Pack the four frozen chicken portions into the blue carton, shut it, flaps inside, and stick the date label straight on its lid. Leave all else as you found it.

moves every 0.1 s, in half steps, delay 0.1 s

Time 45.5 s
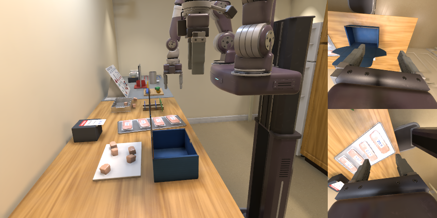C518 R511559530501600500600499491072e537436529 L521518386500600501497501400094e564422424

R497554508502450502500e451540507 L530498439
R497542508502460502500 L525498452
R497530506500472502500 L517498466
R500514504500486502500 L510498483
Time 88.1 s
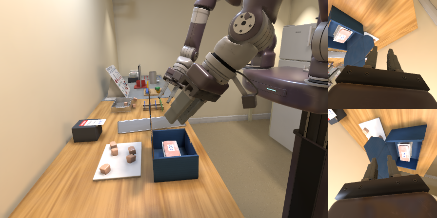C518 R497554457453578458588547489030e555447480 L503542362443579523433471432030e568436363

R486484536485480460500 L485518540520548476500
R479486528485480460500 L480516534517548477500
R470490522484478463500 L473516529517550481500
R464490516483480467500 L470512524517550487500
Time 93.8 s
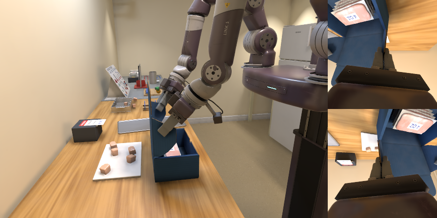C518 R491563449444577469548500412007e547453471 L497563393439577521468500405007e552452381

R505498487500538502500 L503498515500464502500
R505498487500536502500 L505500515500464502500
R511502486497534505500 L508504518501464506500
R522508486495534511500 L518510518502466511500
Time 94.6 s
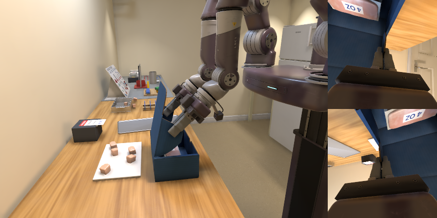C518 R500568446426568497502498400008e552460452 L504567398427568490516502401007e553459401

R526548496496496526500 L525550506500504527500
R518544494497496522500 L517546506501504525500
R510532494496496516500 L509532504500502516500
R505514495 L503514503
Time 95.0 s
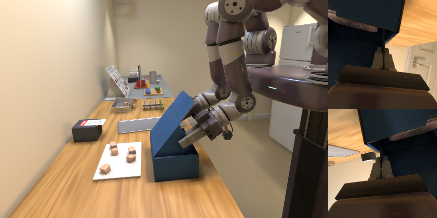C518 R506579447414551495503495400008e550481446 L511578399415552490514504401007e551481409

L499502504502502502500
L499500504
hold
L498500502500502500529
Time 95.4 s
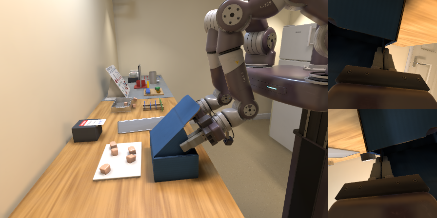C518 R506580447414550494504495400007e550482446 L511579399414550490514505401007e550482409

hold
hold
hold
L518488502
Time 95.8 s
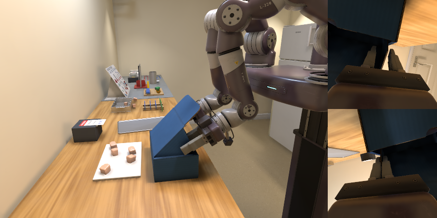C518 R506580447414550494504495400007e550482446 L510579399414550491513505401036e550483409

L547472502
L554468498510500494500
L539476490526504483500
R499498496 L525486481540506476500
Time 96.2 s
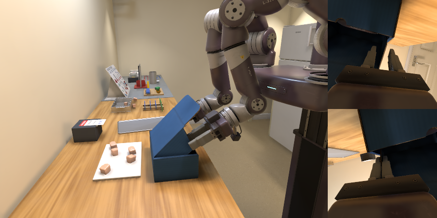C518 R506580447414550494504494400007e550482446 L518575399415552493513507401036e554478410

L516492475545506471500
L510494476548508470500
L510492476550508470500
L510490476549508472500
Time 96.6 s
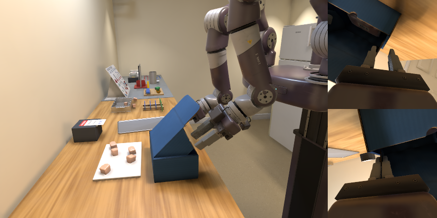C518 R506579446414550494504494400007e550482446 L522573395428567516514536408036e551466386

L512488476548510470500
L511486478548510470500
L509484479548508470500
L508484483548508470500
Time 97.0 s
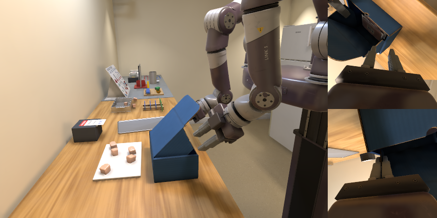C518 R506579446414550494504494400007e550482446 L524571390445570545520563425036e553461362

L507482487548510470500
L506478493548510470500
L504474499546508469500
L503472505546508469500
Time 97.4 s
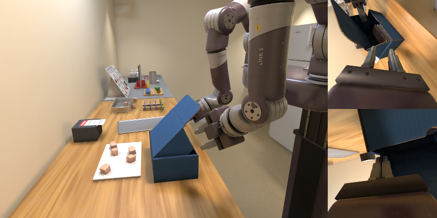C518 R506579446414550494504494400007e550482446 L525566387466558574535581453036e551465346

L502468509548508470500
L497466512547508472500
L494464517547506472500
L493462521550506470500
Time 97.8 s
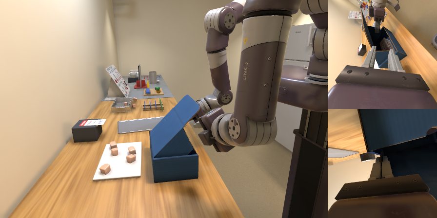C518 R506579446414550494504494400007e550482446 L525560388480538591550583476036e549471343

L493462523549508472500
L493466529542506477500
L492472535531504482500
L493480548519502490500
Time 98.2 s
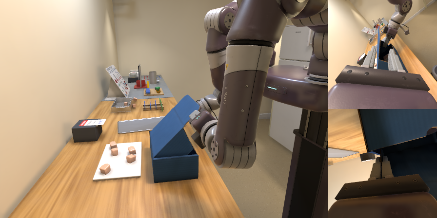C518 R506579446414550494504495400007e550482446 L523553393491508599567574500036e544481343

L493490560
L502504554501498504500
L515516534499498514500
L517516514498498516500
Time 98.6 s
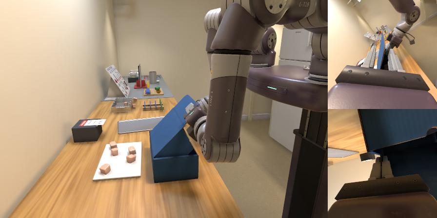C518 R506579446414550494504495400007e550482446 L522551404492500600570571505036e540483351

L509508504
hold
L502500502500500502500
hold
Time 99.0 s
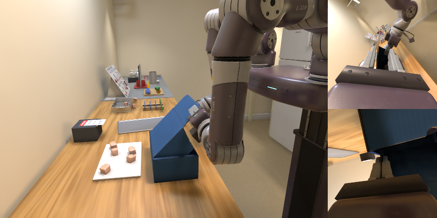C518 R506579446414550494504495400007e550482446 L524553406491500600565576506036e539485351

hold
R530482505500500500540 L500498500500500500494
R555464512502498500540
R547460539512480501531
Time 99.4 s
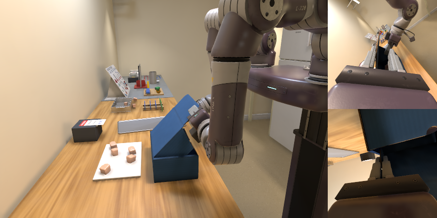C518 R508578446414550494504494400022e551481445 L524553406491500600564577506034e539485351

R524464565520462502500 L506498501500500500494
R509466580524454501500
R500462580526452502500 L501498506500500500494
R501446558526450502500 L501498504
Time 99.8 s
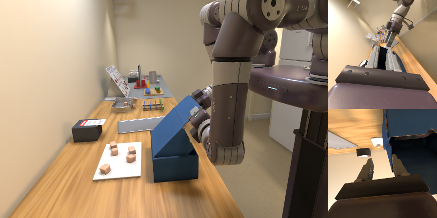C518 R515570458417552480527507404053e547473467 L524553406491500600564576506024e539486351

R506434530526450502500 L504498501500500500494
R506436508524458503500
R506446493520466502500 L502500498500500500496
R504456482516470502500
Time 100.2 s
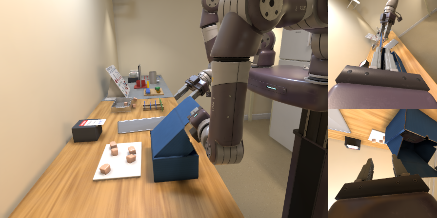C518 R515558466426556463558525422053e554456489 L524553406491500600564576506013e539486351

R503462476516470502500 L502500500500500502497
R503470468514470501500 L504502501498500510500
R502478464515472499500 L506506501498500518497
R501486457515472499500 L510510502497500532500
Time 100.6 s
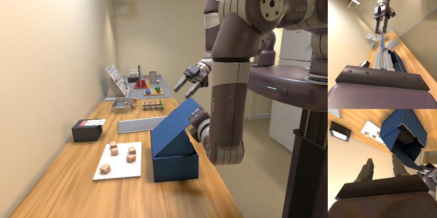C518 R516550460435561454573534441053e560446486 L524553406491500600562579506002e539486351

R503492451514472501500 L510516500494500544500
R502498447514472501500 L510520500494500552504
R502500445514472501500 L508522502495500556500
R501502443514472501500 L506522501495500558500
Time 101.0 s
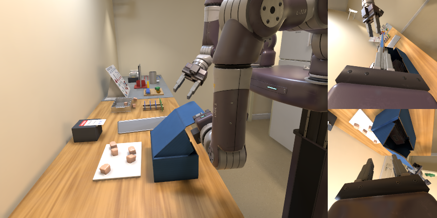C518 R516548448447567448585540465053e562442477 L526558406491500600530595502002e539490351

R503504443514472501500 L504522501495500558500
R502502445516472502500 L500522500495500558500
R504502448516472502500 L498522500495500558500
R503504449514474501500 L496522499495500556500
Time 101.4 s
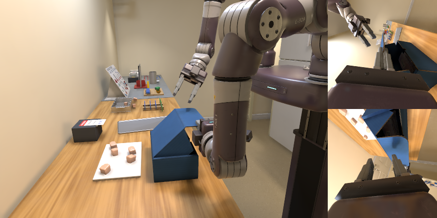C518 R516549437456572447589543486053e561441472 L527562406491500600493600499002e539494351

R504510456512476501500 L494522501495500556500
R502514464508482500500 L492520500495498558500
R502518472504490499500 L490518500495498556500
R503522478 L490514500496500546500
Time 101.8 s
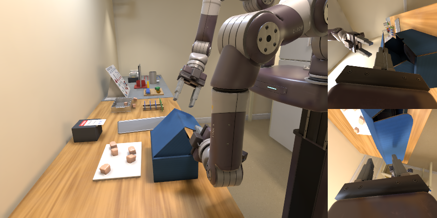C518 R516551427465577447590544506053e559442465 L525568406491500600452587495002e539499351

R504526480 L494508501498500536500
R506530483 L496504501498500526500
R504530484 L498502502500500516500
R501528488 L500500502500500510500
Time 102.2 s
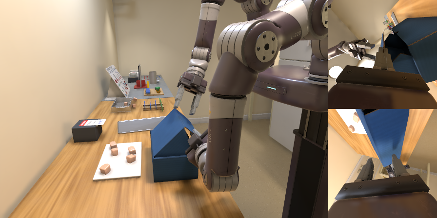C518 R516559422467578447590544508053e555448460 L522570406491501600429570493002e539503352

R498524491 L502498502501500504500
R495518497
R492512500
R496506501
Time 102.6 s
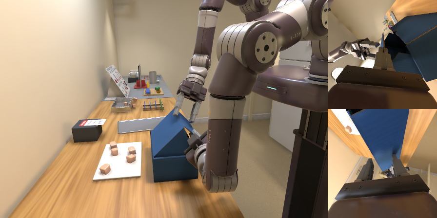C518 R515563420467578447590544508053e553452459 L522571406491501600427568493002e539503352

R500500502
hold
hold
L504496501502502502514
hold
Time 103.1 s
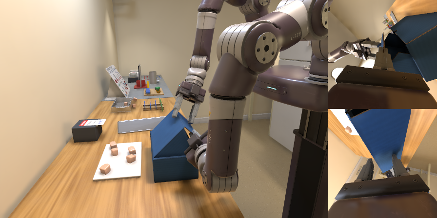C518 R514564420467578447590544508053e552453458 L522571406491501600427568493002e539503352

hold
hold
L501500486500500500500
L504500456
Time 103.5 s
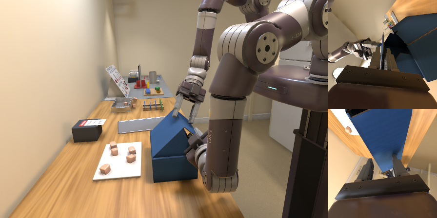C518 R514564420467578447590544507053e552453459 L522570406491500600427568494016e539503352

L488498442493502505500
L456498449479508510500
L424498464467514517500
L400496478458518521500
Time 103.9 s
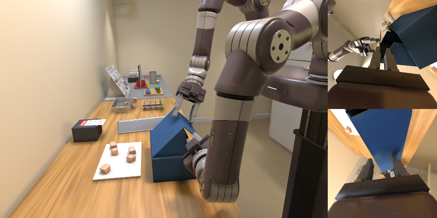C518 R514564420467578447590544508053e552453459 L518571395494507600424564491016e541501346

L390496486454518524500
L388498487452518524500
L400502500452518524500
L415510522453516526500
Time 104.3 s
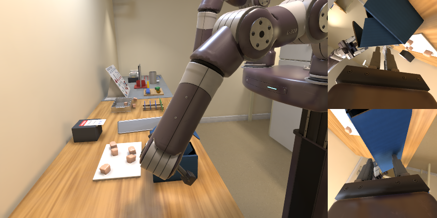C518 R514564420467578447590543508053e552453458 L495570390504539592413546485016e536497353

L438518549453516526500
L458524577453518526500
L475530591453518524500
L486534591456516523500
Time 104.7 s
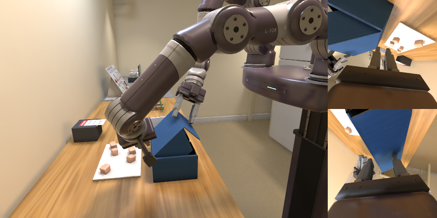C518 R514564420467578447590543508053e552453459 L480574400505569573404523486016e531493367

L495534577467512517500
L506534557483506511500
L510534539
L514534528
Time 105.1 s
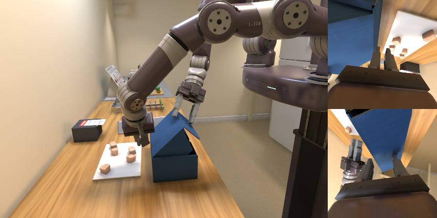C518 R514564420467578447590544507053e552453458 L479582416502584554401507491016e531489383

R498504500 L514528520
R494512501501500496500
R492518500501500494500 L505502503
R490518500501500494500
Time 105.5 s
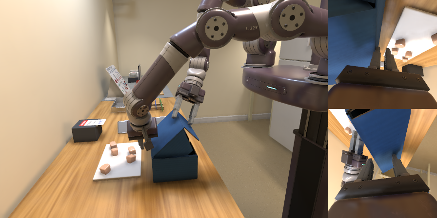C518 R514565420468578447590542508053e551454458 L480588420501584554401507491016e531492386

R488518499501500494500
R488518499501500494500
R490518500499500494500
R490516500
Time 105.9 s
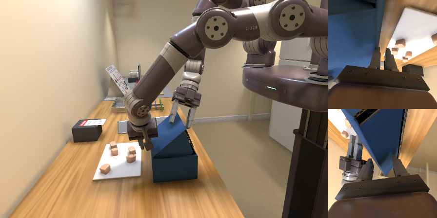C518 R511570420472581448593537508053e547457458 L480588420501584554401507491016e531492386

R494516501500500502500
R502514500500500508500
R508514500499500512500
R512514501499500512500
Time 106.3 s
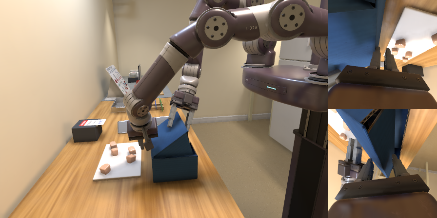C518 R510573420472580447593537508053e545460457 L480588421501584554401507491016e531492386

R516512502
R518512502
R518510502501500496500
hold
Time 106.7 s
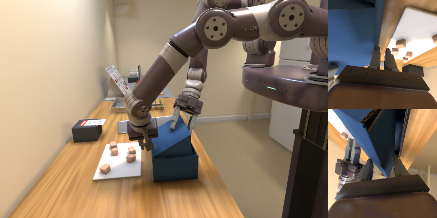C518 R512576420468578447590542508054e546463457 L481588421501584554401507491016e531492386

hold
hold
hold
R506500499501500488506
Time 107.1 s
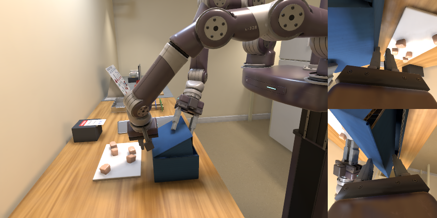C518 R513576420468579447591542508054e546463457 L481588421501584554401507491016e531492386

R506496499503500478500
R502490498502498472500
R504490499502498466500
R508500502502500464500
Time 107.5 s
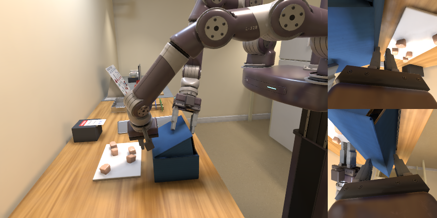C518 R514575420483583448596525509060e543461457 L481588421501584554401507491016e531492386

R514512503504500466500
R518522504504500472500
R516530504502500480500
R512536501
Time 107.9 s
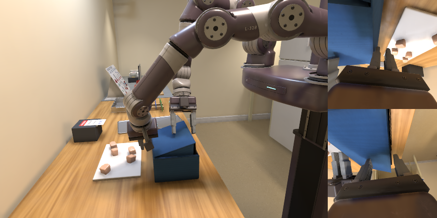C518 R516578420502587450600503509060e536461457 L481588421501584554401507491016e531492386

R510534500
R508520502
R506508501
hold
